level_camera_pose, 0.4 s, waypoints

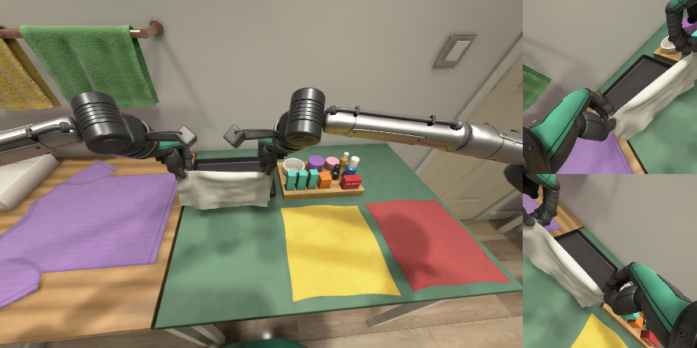R 21 327 347, 0 100 0, -27 0 96, 0, tips 15 45 122, 23 56 125, 5 54 123, -11 43 56, -22 42 51. L -188 327 332, 0 100 0, -9 0 -100, 0, tips 17 -46 121, 24 -58 125, 5 -55 124, -10 -43 56, -22 -42 51. Base. Head -5 36. Camera 1282, 1 70 72, 100 -1 0
R505582337500600500473500596000t500500500i500500500m500500500r500500500l500500500 L453582333500600500491500400000t500500500i500500500m500500500r500500500l500500500 B500500500 E500500

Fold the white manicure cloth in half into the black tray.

R505582337499600500473500596000t503520490i498487495m500491495r501500500l501500501 L453582334500600499491499400000t502480490i497514495m500509495r500501501 E501495
